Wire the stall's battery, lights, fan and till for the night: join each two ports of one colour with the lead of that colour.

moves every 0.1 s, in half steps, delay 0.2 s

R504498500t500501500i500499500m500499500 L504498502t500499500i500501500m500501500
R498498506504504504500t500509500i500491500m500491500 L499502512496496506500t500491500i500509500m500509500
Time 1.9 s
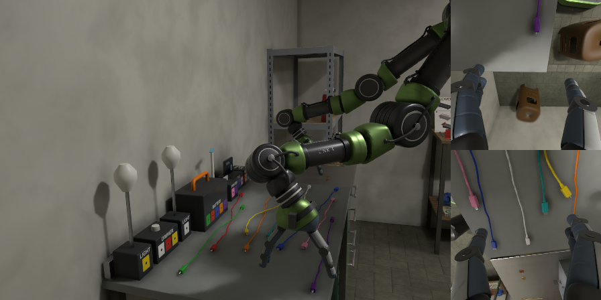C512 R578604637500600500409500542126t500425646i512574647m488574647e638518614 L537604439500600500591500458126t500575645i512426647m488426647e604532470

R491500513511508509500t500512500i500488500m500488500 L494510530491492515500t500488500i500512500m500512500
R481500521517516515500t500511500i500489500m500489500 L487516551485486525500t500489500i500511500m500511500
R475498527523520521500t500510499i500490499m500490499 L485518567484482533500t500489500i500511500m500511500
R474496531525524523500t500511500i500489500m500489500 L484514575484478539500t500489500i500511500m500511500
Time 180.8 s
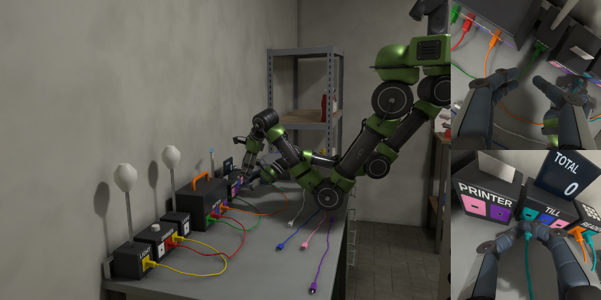C512 R518619645422545543521455587000t500491645i512496642m488515647e652598630 L515595606465594497492500600021t500520645i512481647m488481647e589606566

hold
hold
hold
hold
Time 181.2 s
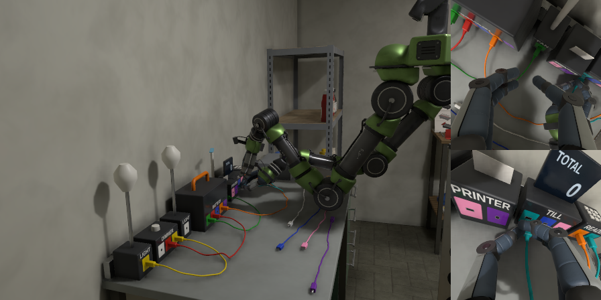C512 R516619646421545543521455586000t500491645i512496642m488515647e650597631 L515595606465594497492500600021t500520645i512481647m488481647e589606566

R500498502
R496498502
R494498504
R492498504
R492498504
R492498504
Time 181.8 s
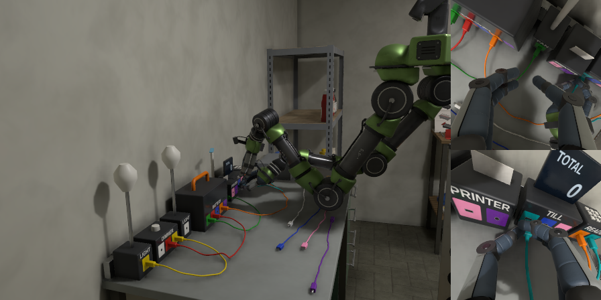C512 R515620646421545543521455586000t500491645i512496642m488515647e649596631 L515595606465594497492500600021t500520645i512481647m488481647e589606566

R492498504t500517491i500496497m500475488
Rt500521488i500493495m500472486
Rt500524486i500491494m500470484
Rt500527484i500488493m500467482
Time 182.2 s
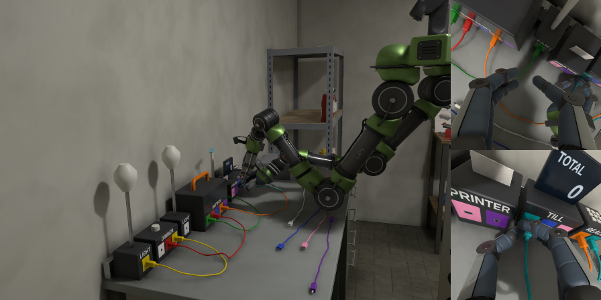C512 R514620646422545543521455587000t500491645i512496641m488515647e648595631 L515595606465594497492500600021t500520645i512481647m488481647e589606566

Rt500529481i500486491m500464479
Rt500530479i500486490m500462478
R496498504t500530480
R492500504502502498500
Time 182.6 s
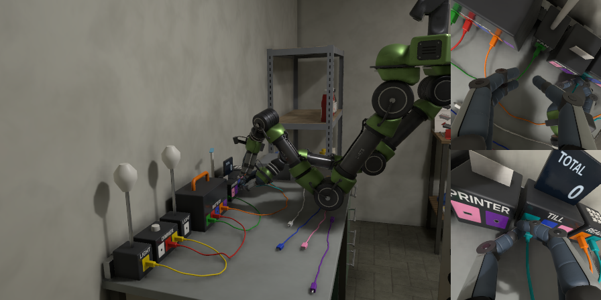C512 R514620646422545543521455587000t500492644i512494640m488516647e647595631 L515595606465594497492500600021t500520645i512481647m488481647e589606566

R486502505
R482502507502502496500
R480504507500502498500
R480500509
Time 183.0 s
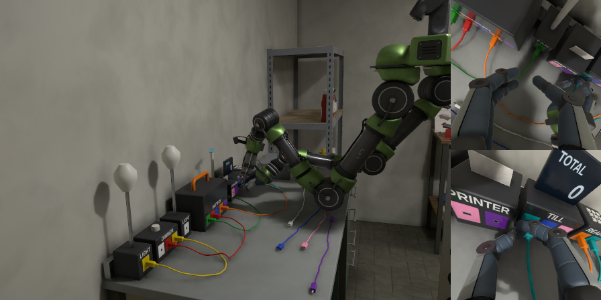C512 R514620646422545544522454586000t500493643i512494640m488516647e647594631 L515595606465594497492500600021t500520645i512481647m488481647e589606566

R478500509t500532477i500487491m500465482
hold
hold
R488500509
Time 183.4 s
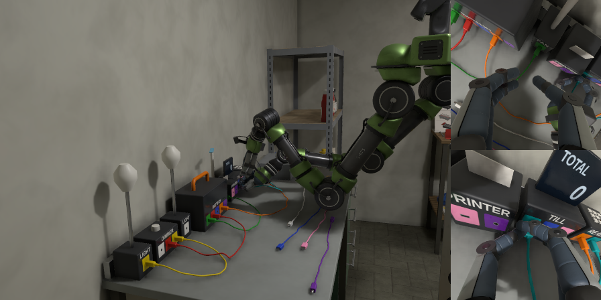C512 R512620647423546545522454586000t500494642i512494640m488517647e644592631 L515595606465594497492500600021t500520645i512481647m488481647e589606566

hold
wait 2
R496498506t500516491i500493496m500480493
R502496504t500499500i500499500m500499500
R504496504t500498500i500501500m500501500
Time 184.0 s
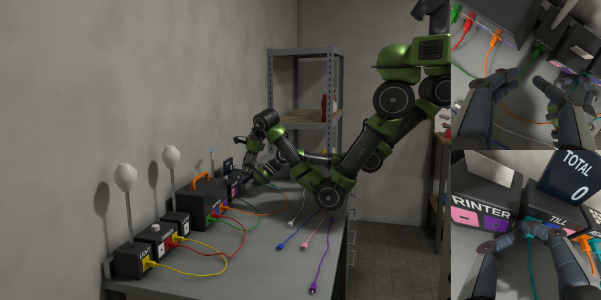C512 R512620647424547545522454586000t500495641i512494640m488518647e644592631 L515595606465594497492500600021t500520645i512481647m488481647e589606566

Rt500498500i500502500m500502500
R504496504t500499499i500504500m500503499
R508496504m500503500
R508494504i500505502m500502500
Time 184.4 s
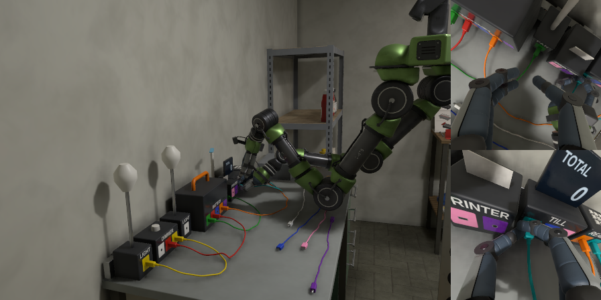C512 R511620647423546544522454586000t500491642i512495640m488520648e644592631 L514596606466594497492500600021t500520645i512481647m488481647e589606566

R506496506t500497502i500514505m500498500
R506496504t500494503i500517507m500495500
R508496502i500515506
R514492497t500496502i500508503
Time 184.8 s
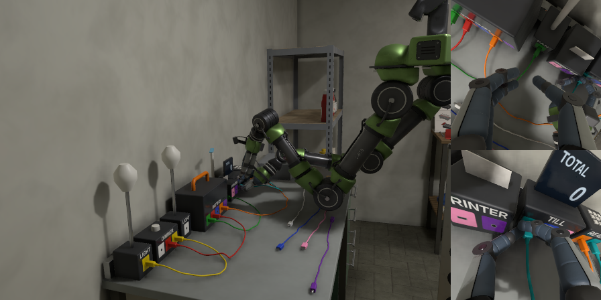C512 R512620648423546544522454586004t500489642i512499640m488522647e645593631 L515595606465594497492500600021t500520645i512481647m488481647e589606566

R520484495
R533470488
R549456481i500501500
R567446474i500502501
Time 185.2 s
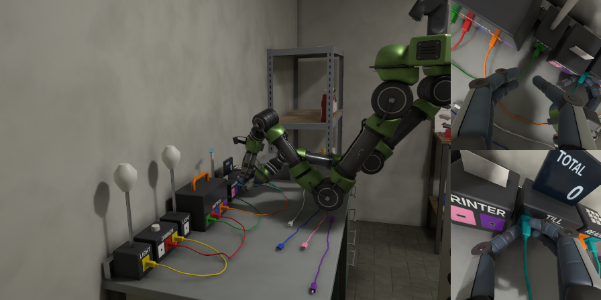C512 R513619648423546544522454586015t500483645i512513646m488517647e646594631 L515595606465594497492500600021t500520645i512481647m488481647e589606566

R575440472
R559454479i500502501
R537472488
hold
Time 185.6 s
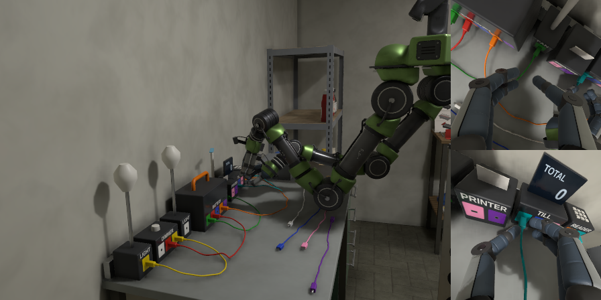C512 R522612645423546544522454586016t500483646i512515646m488517647e653599630 L515595606465594497492500600021t500520645i512481647m488481647e589606566

Ri500501500
hold
hold
B500501501
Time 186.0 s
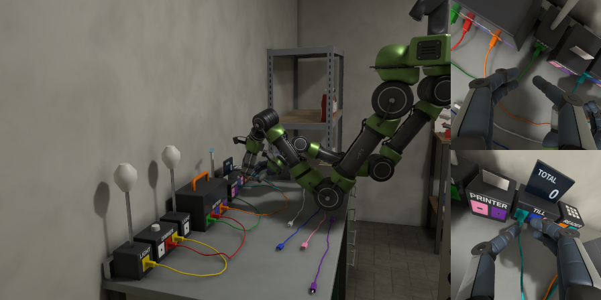C512 R526609643423546544522454586016t500483646i512516647m488517647e655601629 L515595606465594497492500600021t500520645i512481647m488481647e589606566

B497506508
B492515523
B486527540
R499496488 B481537554
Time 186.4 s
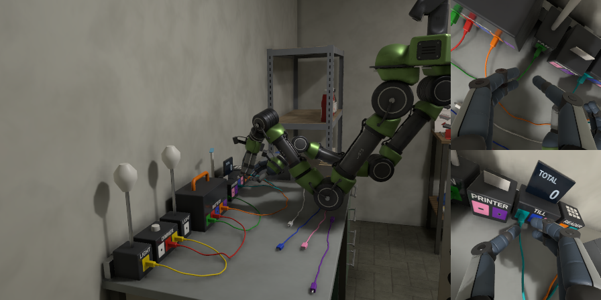C512 R525609642423546544521454586016t500483646i512516647m488517647e655601628 L514595605465594497491500600021t500520645i512481647m488481647e589606565

B477544564
B474547570
B473548572
B474546569
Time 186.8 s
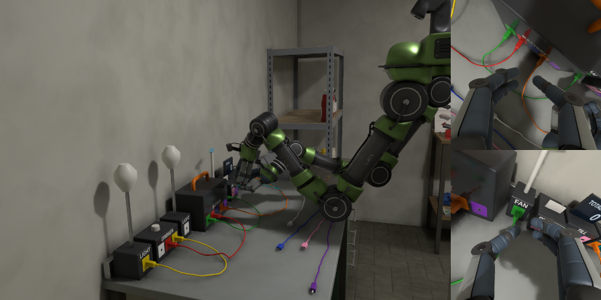C512 R513609603417546532509454588016t500483646i512516647m488517647e643601608 L507595565466594492477500597021t500520645i512481647m488481647e587606536

B477541563
B481534552
B487525538
B493514521
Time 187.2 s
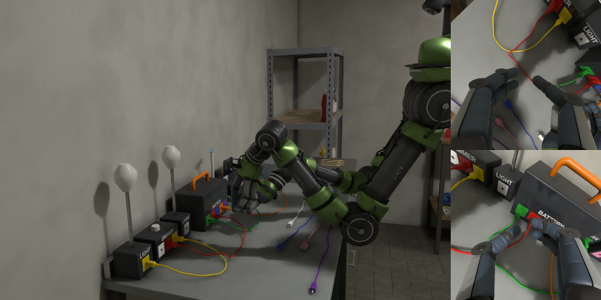C512 R505609546413546516491454588016t500483646i512516647m488517647e632601578 L507595508468594486458500591021t500520645i512481647m488481647e591606496

hold
hold
hold
hold
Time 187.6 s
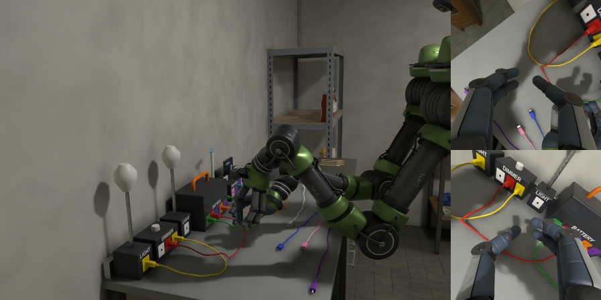C512 R505609525412546509485454587016t500483646i512516647m488517647e629601566 L511596487470594484452499588021t500520645i512481647m488481647e595606482

hold
hold
hold
hold
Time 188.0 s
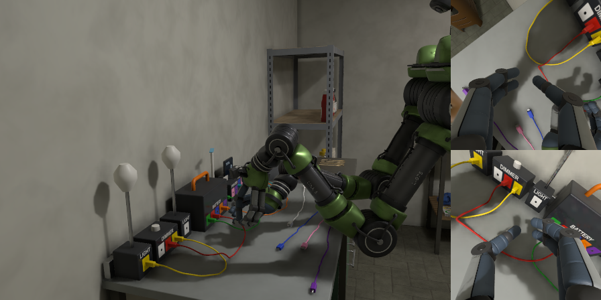C512 R505609527412546509485454587016t500483646i512516647m488517647e629601567 L510595488470594483452500588021t500520645i512481647m488481647e595606482

hold
hold
hold
hold
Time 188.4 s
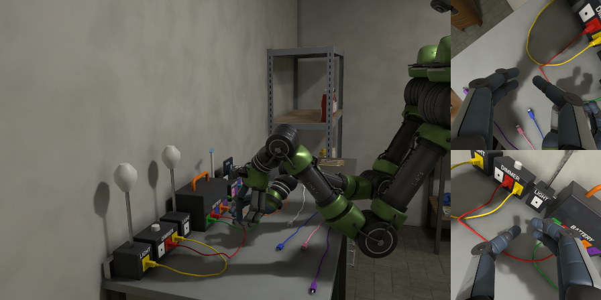C512 R505609527412546509485454587016t500483646i512516647m488517647e629601567 L510595488470594483452500588021t500520645i512481647m488481647e595606482

R513496511494510500500t500496500i500503500m500502500 L504498504500498500500t500501500i500499500
R523496523488522499500 L506498506502496498500
R536494536480534497500t500497500 L511498509502492498500
R546494546476540497500 L513498509502492498500
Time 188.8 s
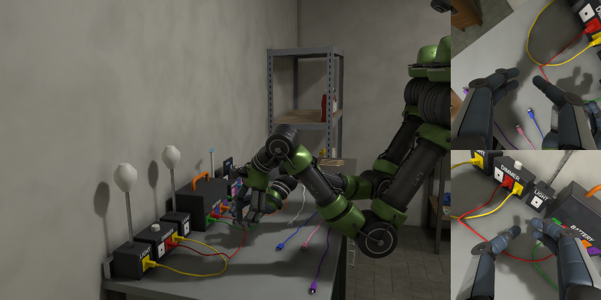C512 R506609527412546510486454588017t500482646i512517647m488517647e629601567 L510595488470594483452500587021t500520645i512481647m488481647e595606482

R555492553476544497500 L515500511504490498500
R561494561474544497500 L517500513504490498500
R566494567474546495500 L517502515504490496500
R570496572474546495500 L519502517504490496500
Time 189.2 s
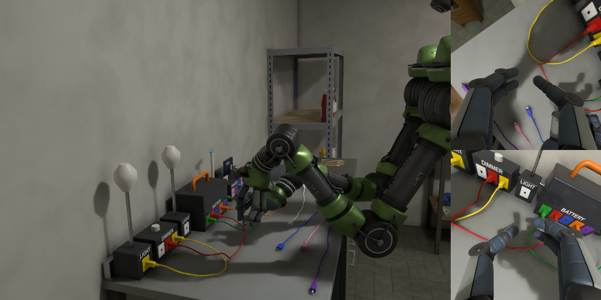C512 R511608533416549521502465593022t500480646i512519647m488519647e634605568 L512596489472594483448499585023t500521645i512480647m488481647e595606483

R576496578474546495500 L521504519504488496500
R580498582476546497500 L523506521504488496500
R585496588476546497500 L525508523504488496500
R587496592476546497500 L527510525504488496500
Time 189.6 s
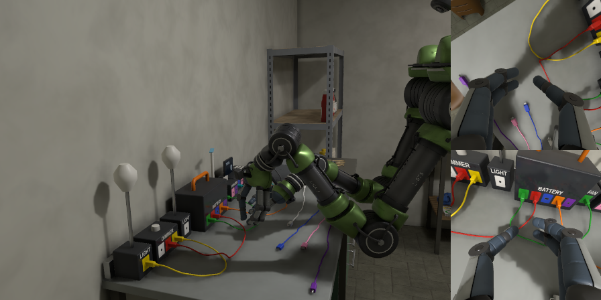C512 R522608544423555533524478594022t500480646i512519647m488519647e642609571 L514596492475595484443499582023t500521645i512480647m488481647e596607484

R589496593474546497500 L529512525504488496500
R591498597474546495500 L529512525504488496500
R593500599474546495500 L529512525504488496500
R595500601476546495500 L529512525504488496500
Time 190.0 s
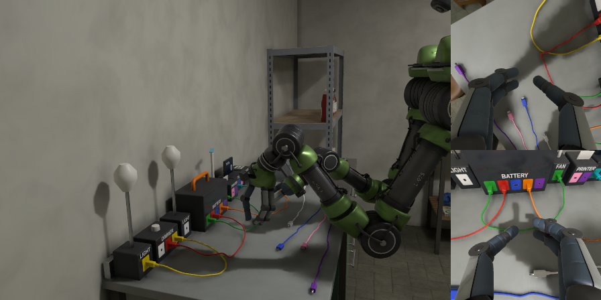C512 R535608558434562542546489588022t500480646i512519647m488519647e651613576 L518598495478596484438498578023t500521645i512480647m488481647e599608486

R598502603476546497500 L529514525504488496500
R600502605476546497500 L527514525504488496500
R602502607474546495500 L527516525504488496500
R602502607474546495500 L527516525504488496500
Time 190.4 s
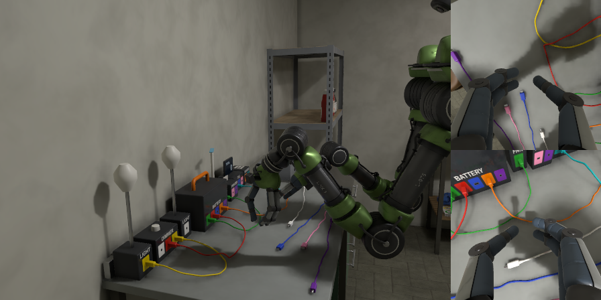C512 R549608574446570548566500575022t500480646i512519647m488519647e661616581 L522600499481597485433498574023t500521645i512480647m488481647e602610487

R600502607476546495500 L527516525504490498500
R600504607476546495500 L527516523504490498500
R600504605476546495500 L527518523504490496500
R598504603476546495500 L527520523504488496500
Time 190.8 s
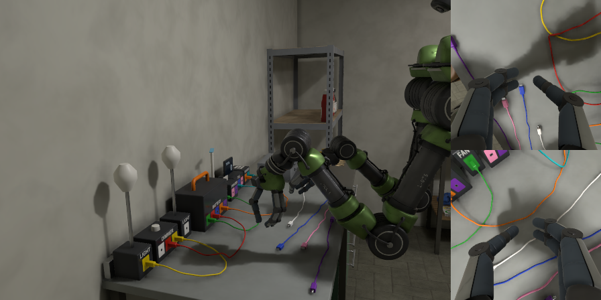C512 R565609591460578548582508556022t500480646i512519647m488519647e671618585 L526603503484598486428498570023t500521645i512480647m488481647e606611488

R598506603476546495500 L527520523504488496500
R595506601476544495500 L527520523504488496500
R593508599476544495500 L525520521504488496500
R589508595476546497500 L525520521504488496500
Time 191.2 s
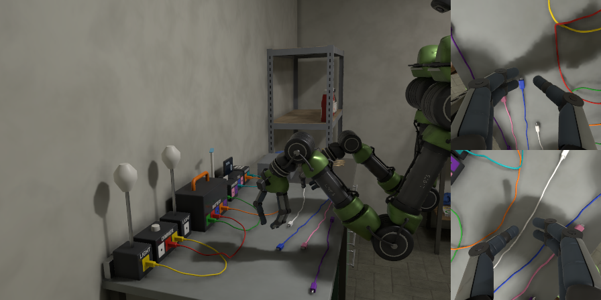C512 R580610607473585545593512534022t500480646i512519647m488519647e679618586 L530606506487598487424498565023t500521645i512480647m488481647e610613489

R587508592476546495500 L523522519504488496500
R583510590474546495500 L521522519504490496500
R579510586474546495500 L519520517504490498500
R576512582476546495500 L519520515504490498500
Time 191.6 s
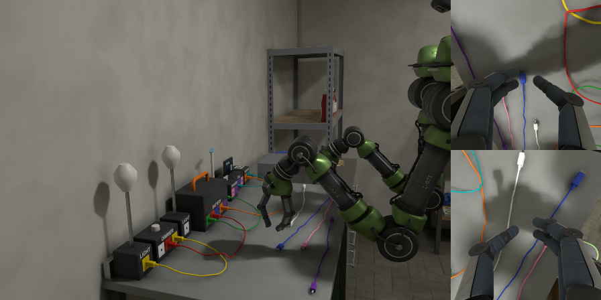C512 R594611622485591538599513509022t500480646i512519647m488519647e683618585 L534609510490599488420499560023t500521645i512480647m488481647e614614490

R572512576476546495500 L517518513504490498500
R568512571476544495500 L515518511504490496500
R561512565476544495500 L513516509
R555514559476544495500 L510516507502492498500
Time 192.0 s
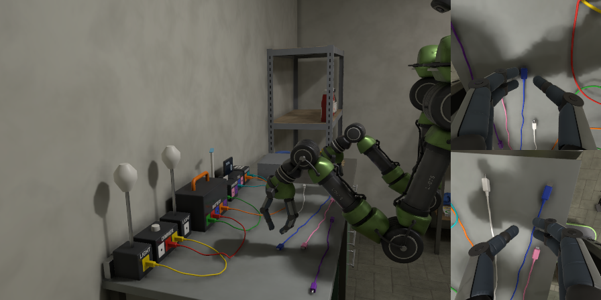C512 R606613635495596527598510483022t500480646i512519647m488519647e682618585 L536613512492599490417499556023t500521645i512480647m488481647e617615490

R545512550478540497500 L510514505502492498500
R536512538482534497500 L508512506502492498500
R523506525488524499500 L506508504
hold
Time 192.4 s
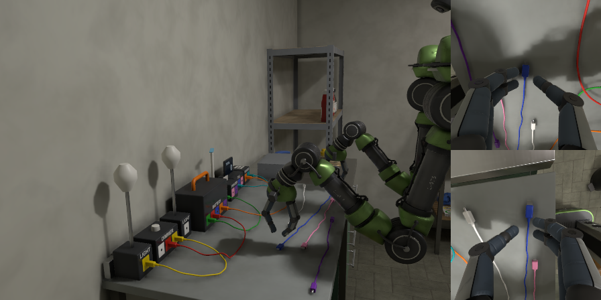C512 R614616645502599514591504460022t500480646i512519647m488519647e678618587 L538615514494599491415500552023t500521645i512480647m488481647e619616490

R506500504
hold
hold
hold
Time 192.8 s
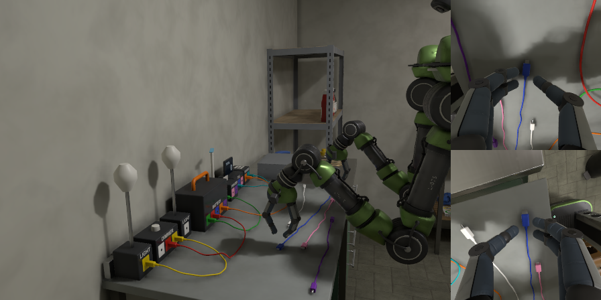C512 R617617648504600508587501450022t500480646i512519647m488519647e677618589 L538617514495599491414500550023t500521645i512480647m488481647e620616490

hold
R502500498 L502500498
hold
R500500498
R500500498
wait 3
R500520498500502498500 L500522498
R498542498 L498542498502502500500
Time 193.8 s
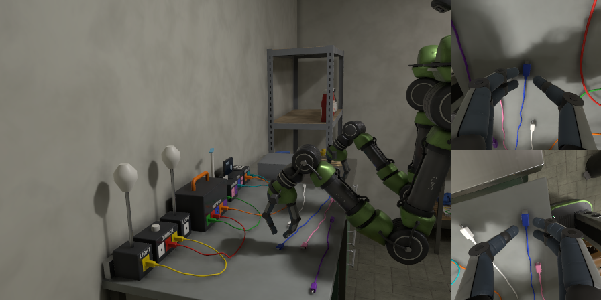C512 R617617648504600508587500450022t500480646i512519647m488519647e677618589 L538617514495599491414500550023t500521645i512480647m488481647e620616489

R498552498 L500554498
R500548498 L500548500
R500536498 L502536500
R502526498t500505500i500495500m500494500 L502526500t500497500i500504500m500505500
